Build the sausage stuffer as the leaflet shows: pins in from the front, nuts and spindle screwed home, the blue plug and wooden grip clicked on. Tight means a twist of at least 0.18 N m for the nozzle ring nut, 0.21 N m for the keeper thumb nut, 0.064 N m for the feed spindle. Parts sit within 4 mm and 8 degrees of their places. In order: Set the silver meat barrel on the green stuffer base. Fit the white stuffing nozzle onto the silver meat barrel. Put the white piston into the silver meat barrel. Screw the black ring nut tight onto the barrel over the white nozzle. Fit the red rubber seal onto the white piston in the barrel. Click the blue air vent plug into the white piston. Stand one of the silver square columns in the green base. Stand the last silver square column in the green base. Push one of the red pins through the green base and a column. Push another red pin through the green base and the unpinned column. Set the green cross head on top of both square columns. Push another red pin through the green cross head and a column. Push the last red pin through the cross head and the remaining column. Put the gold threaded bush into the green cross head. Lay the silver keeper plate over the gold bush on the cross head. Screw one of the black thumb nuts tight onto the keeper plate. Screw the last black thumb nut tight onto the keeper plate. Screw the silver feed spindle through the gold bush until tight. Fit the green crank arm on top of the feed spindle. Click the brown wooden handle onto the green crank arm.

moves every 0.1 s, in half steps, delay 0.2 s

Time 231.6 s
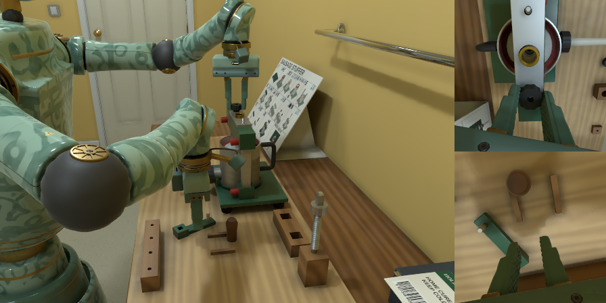C523 R485607404501600501516501401025e462548335 L506565468500600499400501510026e458539514

hold
L498494499498500499510
L498496499498500499509
hold
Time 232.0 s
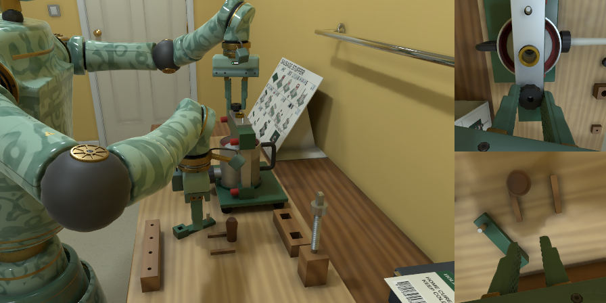C523 R485607404500600501516501401025e462548335 L506564468501600500400501510029e458539514

hold
L500498500500498500500
L497498500500482500500
L497498500500462500500
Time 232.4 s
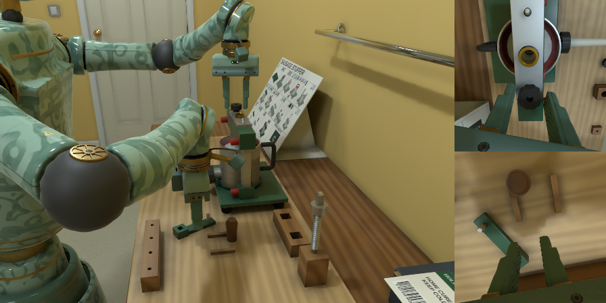C523 R485607404501600501516501401025e462548335 L506564468501600499400501509035e458539514

L499500502500430500500
L500498500500406500500
L498498499500394500500
L500498500498388499500
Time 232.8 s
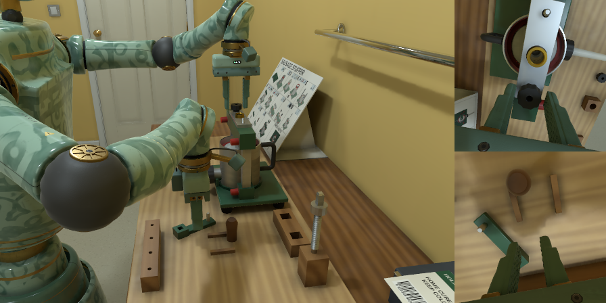C523 R485607404501600501516501401025e462548335 L506564468501600499404501471035e457534517

L499498502498388499500
L499498502500390500500
L498498499500390500500
L498498499498390499500
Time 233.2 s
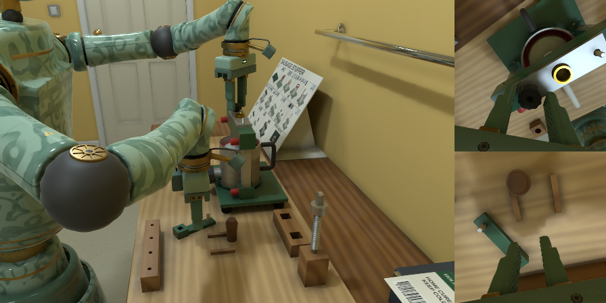C523 R485607404501600501516501401025e462548335 L506564468501600500458500409035e456527519

L497498500498388499500
L499498502497388500500
L500498500499390502500
L498498499500388500500
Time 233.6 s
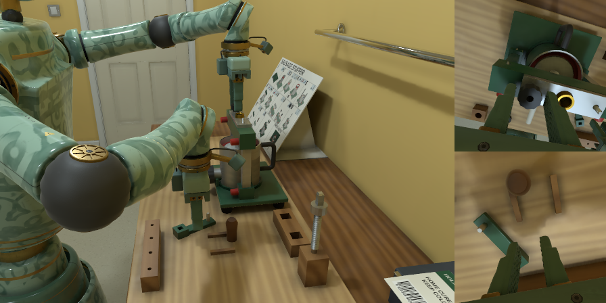C523 R485607404501600501516501401025e462548335 L506564468502600500540499408035e455519520

L498498499500388500500
L497498500500390500500
L499498502498390499500
L499498502498390499500
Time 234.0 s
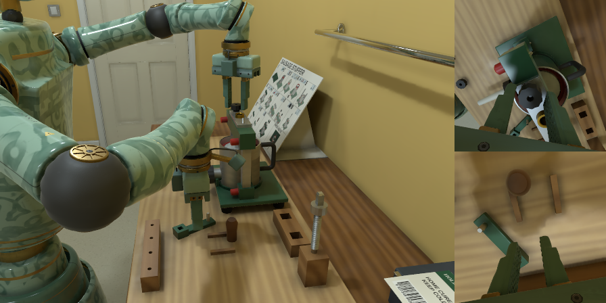C523 R485607404501600501516501401025e462548335 L507564468501600500595499469035e454512519

L497498500499388502500e489462486
L498498499499388502500
L500498500500388500500e492478491
L499498502500390500500e498496499
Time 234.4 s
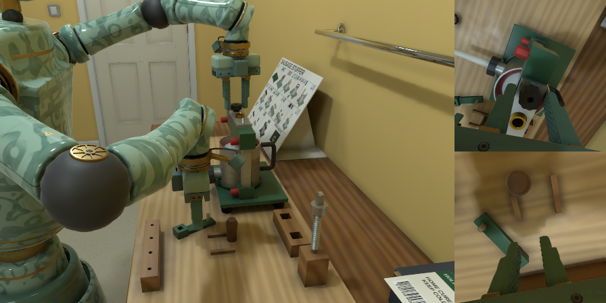C523 R485607404501600501516501401025e462548335 L506564468501600500586499550035e451505516

L499498502498392499500e502504504
L500500500498396499500
L498500499500420500500e498498499
L498498499500446500500
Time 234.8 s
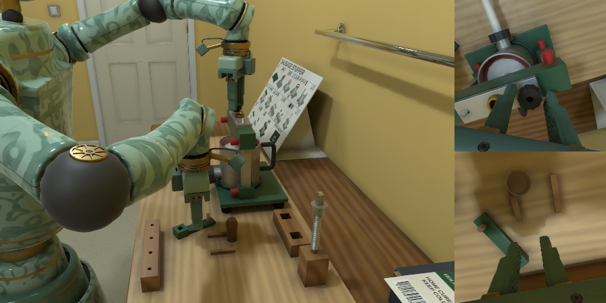C523 R485607404501600501516501401025e462548335 L507564468502600499521500598035e451503516

L499498502500474500500e502506504
L497498500500492500500
hold
L500500500500500500500
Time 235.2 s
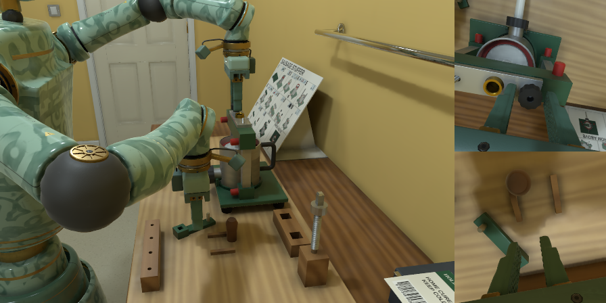C523 R485607404501600501516501401025e462548335 L507564468502600500487500599035e451504516

hold
L498500499500500500492
L498500499
L500500500500500500492
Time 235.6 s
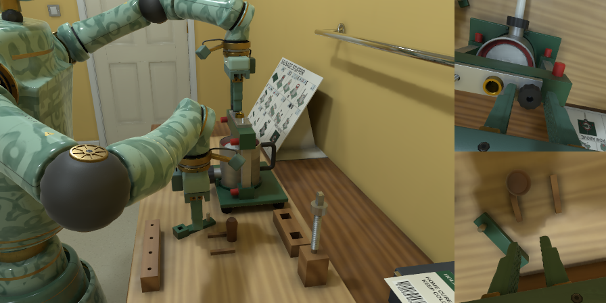C523 R485607404501600501516501401025e462548335 L507564468501600500486500599035e451504516

L500500500499500502492
hold
hold
L500500500498504499492
